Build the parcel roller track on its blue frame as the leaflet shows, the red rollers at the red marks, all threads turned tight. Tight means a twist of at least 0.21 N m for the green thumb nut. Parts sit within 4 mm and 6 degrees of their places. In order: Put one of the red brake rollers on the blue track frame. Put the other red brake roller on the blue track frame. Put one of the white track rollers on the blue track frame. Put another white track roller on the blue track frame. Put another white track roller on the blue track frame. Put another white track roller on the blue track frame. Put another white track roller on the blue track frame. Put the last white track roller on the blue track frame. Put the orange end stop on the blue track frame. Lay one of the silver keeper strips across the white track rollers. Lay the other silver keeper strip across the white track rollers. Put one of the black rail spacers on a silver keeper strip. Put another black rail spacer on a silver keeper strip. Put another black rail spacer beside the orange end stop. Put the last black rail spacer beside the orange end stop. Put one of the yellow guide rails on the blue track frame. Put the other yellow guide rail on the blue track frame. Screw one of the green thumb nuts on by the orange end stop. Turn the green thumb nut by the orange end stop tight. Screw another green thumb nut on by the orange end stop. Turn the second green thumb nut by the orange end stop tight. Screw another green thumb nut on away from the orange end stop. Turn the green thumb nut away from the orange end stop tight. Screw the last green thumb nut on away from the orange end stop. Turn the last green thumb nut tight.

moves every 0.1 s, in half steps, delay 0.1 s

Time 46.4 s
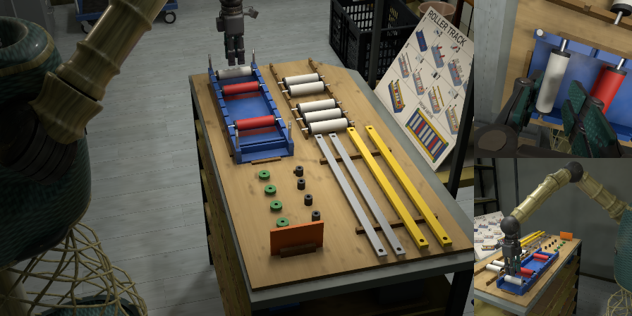C537 R488722677501600499521499402041e465605575

R577472489
R596494487
R606512485
R606524485e550550491
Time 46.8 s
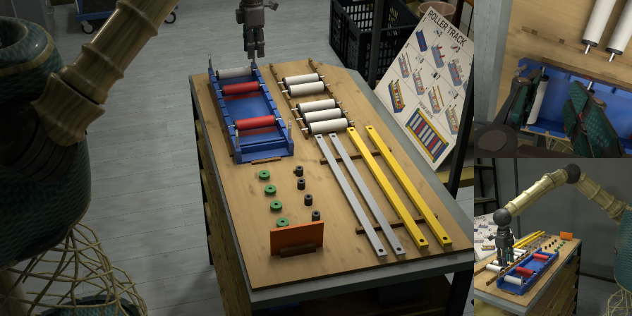C537 R507719674500600499521499402041e473610571

R604532486500500500500e551558493
R602538486e545560500
R593540485e539558502
R577540488
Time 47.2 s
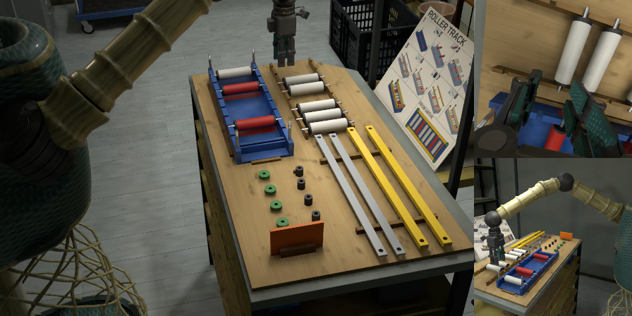C537 R529727671499600499521499402041e483623570

R557534491
R535524495
R515514499
R504504500
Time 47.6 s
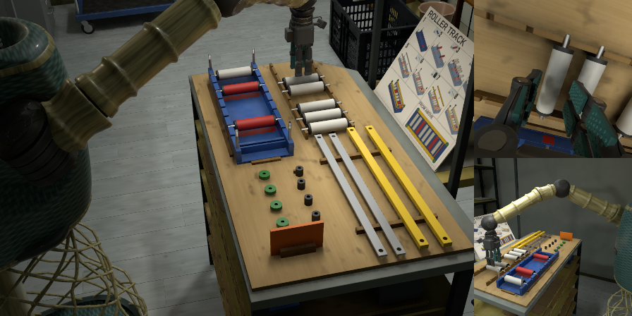C537 R538733670500600499521499402041e486630571

hold
R498500501
hold
R498500501
R498502501
R498508501
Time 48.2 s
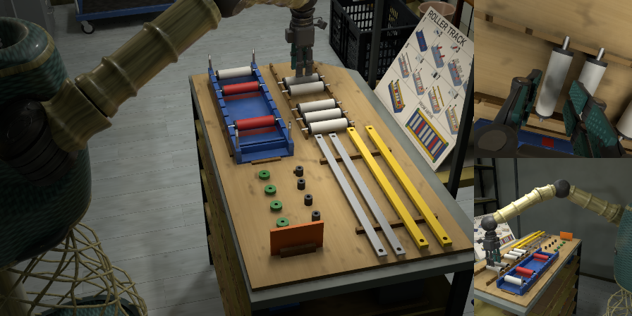C537 R538733670500600499521499402041e486630571

R499518503
R499534503
R500544500
R500540500
